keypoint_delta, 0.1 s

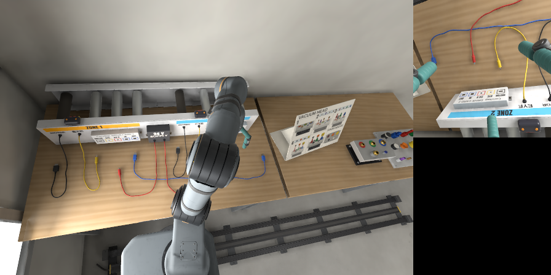R 199 696 348, 21 98 -3, -77 15 -62, 128. Base. Camera 1004, 15 88 45, 99 -16 0

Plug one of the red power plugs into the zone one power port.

R495499499502500501502501501 B500499500
